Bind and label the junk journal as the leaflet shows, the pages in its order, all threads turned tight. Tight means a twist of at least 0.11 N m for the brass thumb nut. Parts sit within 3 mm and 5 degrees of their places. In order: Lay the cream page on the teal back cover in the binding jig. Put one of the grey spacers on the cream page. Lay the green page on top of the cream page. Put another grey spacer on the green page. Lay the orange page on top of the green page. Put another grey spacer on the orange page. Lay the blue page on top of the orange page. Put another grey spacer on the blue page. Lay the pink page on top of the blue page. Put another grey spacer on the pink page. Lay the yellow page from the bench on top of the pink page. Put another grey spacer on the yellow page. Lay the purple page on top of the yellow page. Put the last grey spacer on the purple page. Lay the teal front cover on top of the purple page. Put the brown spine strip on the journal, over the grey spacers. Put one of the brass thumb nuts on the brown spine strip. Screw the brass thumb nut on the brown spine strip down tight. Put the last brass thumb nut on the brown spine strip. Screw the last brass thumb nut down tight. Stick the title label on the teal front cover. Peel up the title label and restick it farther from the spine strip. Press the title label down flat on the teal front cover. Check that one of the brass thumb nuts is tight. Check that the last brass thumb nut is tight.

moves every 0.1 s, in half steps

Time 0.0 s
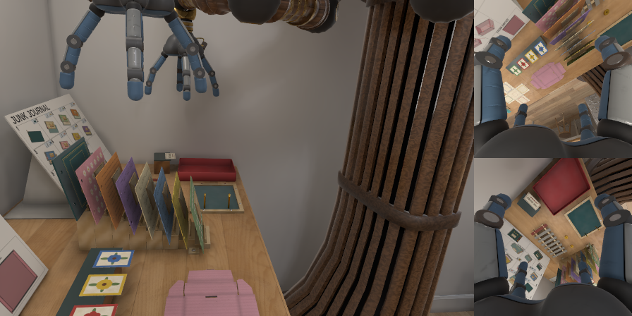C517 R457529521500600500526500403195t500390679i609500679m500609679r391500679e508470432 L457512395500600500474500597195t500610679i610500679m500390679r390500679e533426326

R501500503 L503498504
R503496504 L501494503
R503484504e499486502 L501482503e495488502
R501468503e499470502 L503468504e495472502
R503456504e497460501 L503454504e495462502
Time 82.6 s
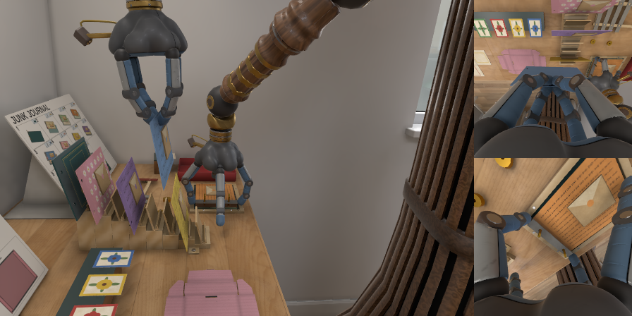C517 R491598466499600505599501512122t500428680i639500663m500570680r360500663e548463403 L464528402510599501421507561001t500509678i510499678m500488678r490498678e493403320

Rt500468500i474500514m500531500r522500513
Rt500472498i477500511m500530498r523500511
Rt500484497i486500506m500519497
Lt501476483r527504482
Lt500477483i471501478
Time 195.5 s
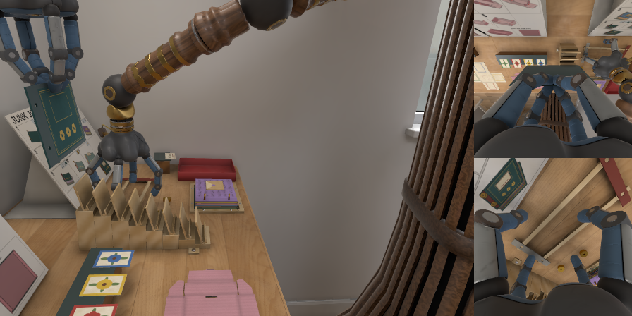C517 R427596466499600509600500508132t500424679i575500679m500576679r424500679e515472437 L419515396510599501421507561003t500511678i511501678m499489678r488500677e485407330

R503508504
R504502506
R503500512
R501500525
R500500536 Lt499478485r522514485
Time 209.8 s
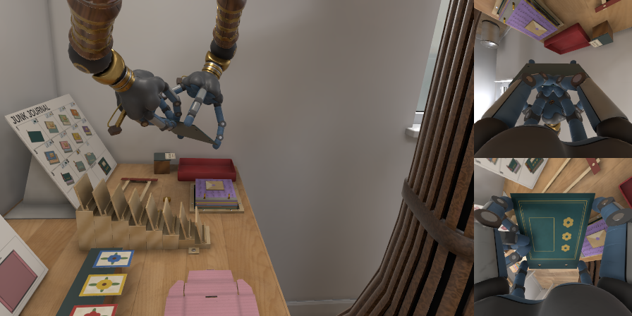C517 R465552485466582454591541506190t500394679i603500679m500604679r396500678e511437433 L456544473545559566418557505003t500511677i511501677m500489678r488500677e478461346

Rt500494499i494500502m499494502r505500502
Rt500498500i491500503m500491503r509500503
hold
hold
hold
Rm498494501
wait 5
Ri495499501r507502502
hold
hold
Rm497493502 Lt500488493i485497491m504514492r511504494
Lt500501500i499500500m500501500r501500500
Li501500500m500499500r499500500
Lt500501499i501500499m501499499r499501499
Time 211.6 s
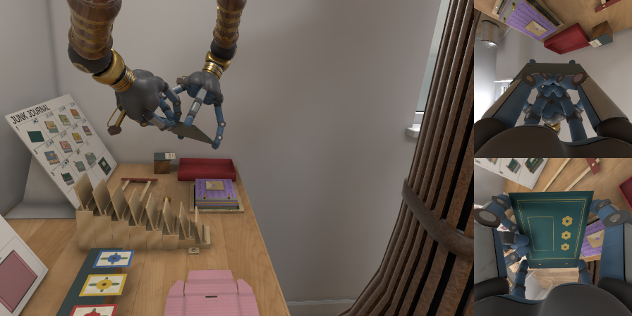C517 R465552485466582454591541506190t500391678i599501680m502601680r398499680e511437433 L456544473545559566418557505005t500513678i512502678m499488679r487499678e478461346

Lt500501499i502499499m501498499r498501499
Lt500502499i502499499m501497499r498501499
Lt500508501i508499501m501491501r492501501
Lt500509501i510498501m501491501r490501502
Rm497494501 Li508499502m500494501r493500502
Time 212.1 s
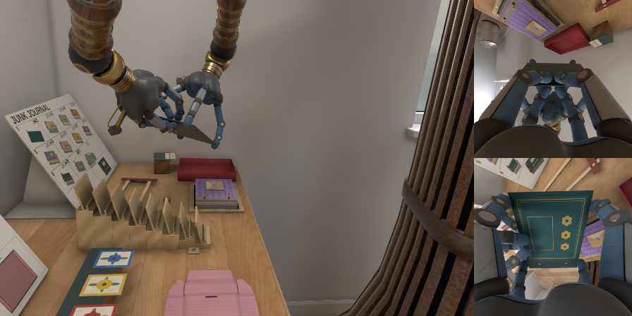C517 R464552485466582454591541506189t500391678i599500680m502600680r398498680e511437433 L457544473545559566418557505021t500521678i519501678m500480678r480500678e478461346

Lt500502500i503499501r498500501
R506504510 L500492496
R510514520 L496480485499502502500
R517524524502506496500 L496474471499508506500t500505500i505500500m500494500r495500500
R528534520505516489500 L500476458498518513500
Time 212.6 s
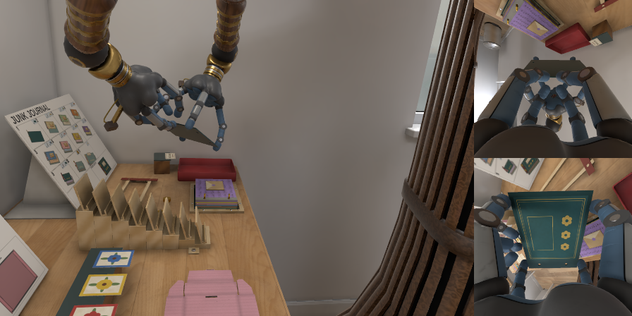C517 R466555488466583455592540504189t500391678i598500681m502600680r398498680e510440434 L456541470546561565417555507027t500524678i523500679m500477678r477500679e478458343

R532536511510524485500 L506480452498526517500
R532532498511528481500e518490473 L511488454497530519500
R531530491512530479500e522484468 L514496458497530521500
R530528493512530479500r506503501e526494464 L515498461494530522500
R530530493511528481500e524498469 L514496462494532522500
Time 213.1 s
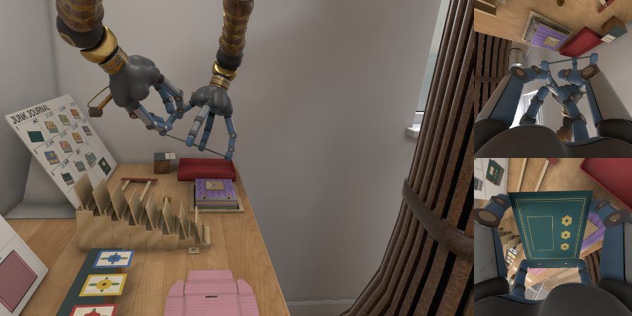C517 R474564488471591470595526485189t500391678i598500681m502600680r398498680e515439427 L458539457549570553413541527036t500528678i527500679m500472678r473500679e477449340

R530532493513528482500e522494473 L514498462495532520500
R529530490512528479500 L514498462497532521500
R528528489512528479500e520498477 L515498461497532521500
R529528490511528481500i496499501e534524463 L516496459495530520500e499464497
R531530491511528481500e532528467 L516496459494530522500
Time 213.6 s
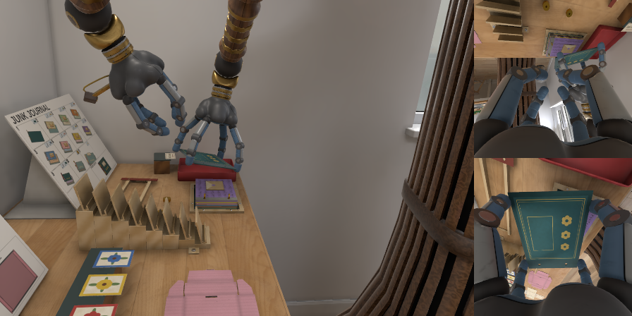C517 R481574486483598486591511461189t500391678i598500681m502600680r398498679e522439419 L461539446547581535418525551036t500528678i527500679m500472678r472500679e477440338

R529532492511528481500r507504502e521522479 L515496461496530522500
R526536493511528481500e520530483 L515498461497530521500
R521540494511522483500e518540486 L515498461495532520500
R515548496508516488500e525562485 L515496461495532520500
R509548500505510494500e522568491 L515498461497530521500
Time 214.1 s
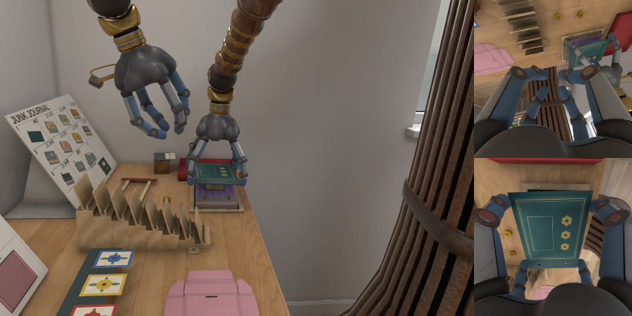C517 R489586484499600499579501439189t500391678i598500681m502600680r398498680e528449413 L464539432536591518435511575036t500528678i527500679m500472678r472500679e479429334

R506534501502504496500e509544500 L515498461496530522500
R503516499500502500500 L518498460496530522500
R502504501 L517496461497530521500
L516496459495532520500
L516498459495532520500
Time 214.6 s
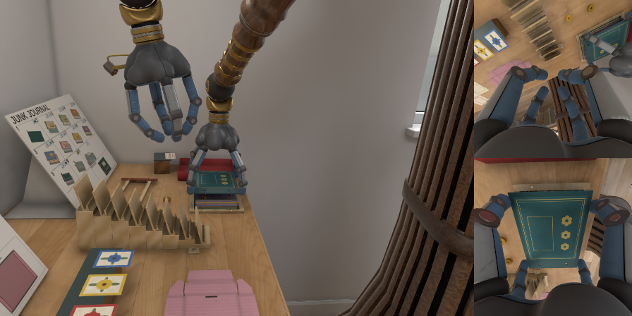C517 R489591484500600501577500437189t500391678i598500681m502600680r398498680e530455413 L467539421522597508455503589036t500528678i527500679m500472678r472500679e483419329

L517498461497530521500
L515498461497528521500
L516498463496526518500
L515498469497522516500
R504500502 L510498480498516513500
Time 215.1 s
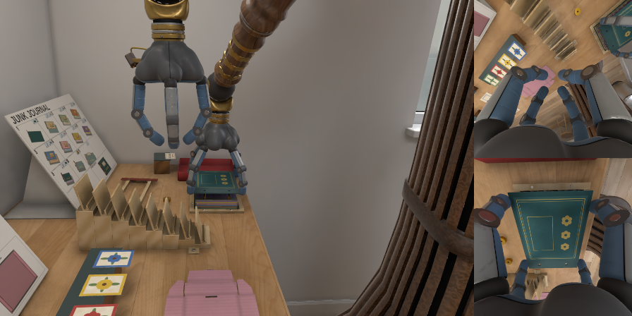C517 R489591484500600501578500437189t500391678i598500681m502600680r398498680e530455413 L470539410505600501481500598036t500528678i527500679m500472678r472500679e487410324

Rm496494501 L506498487499510506500
L505498494498506504500
hold
hold
hold
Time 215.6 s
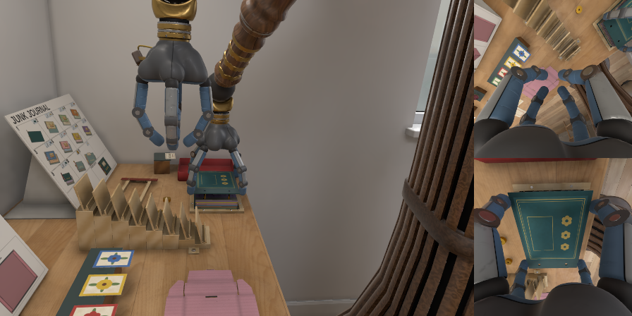C517 R489591484500600501578500437189t500391678i598500681m502600680r398498680e530455413 L471539407499600500488500599036t500528678i527500679m500472678r472500679e488409323

Rm497494502
R502498501
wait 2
R502502501
R504508500
R504512500
R502514501
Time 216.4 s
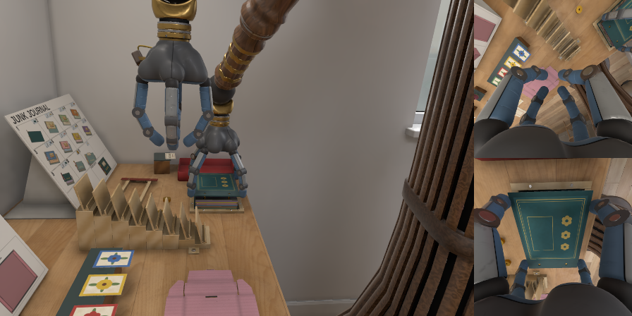C517 R489593484500600501578500437190t500391678i598500681m502600680r398498680e530456413 L471539407500600500488500599036t500528678i527500679m500472678r472500679e488409323

R501516503
R503514504
R504506502
hold
R502498501
Ri497499500
hold
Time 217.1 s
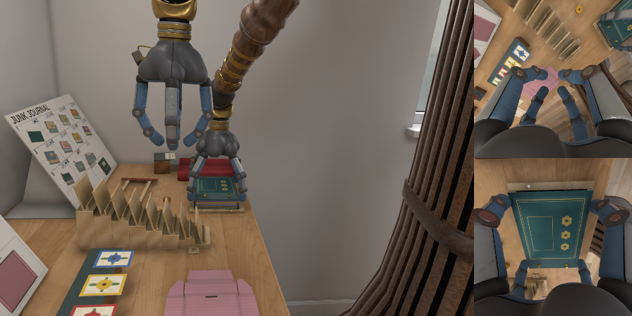C517 R489595484500600501578500437190t500391678i598500680m502600680r398498680e530459414 L471539407500600500488500599036t500528678i527500679m500472678r472500679e488409323

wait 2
Rt500505501i497499501m497495501r506503501
Rt500504501i501499501m497499501r502503501
Rt500503501i506499500m498504500r497502500
Rt500501501i508500499m498507499r493502499
Ri509500498m498507499r493501499
Rt500497500i506500499m499505499
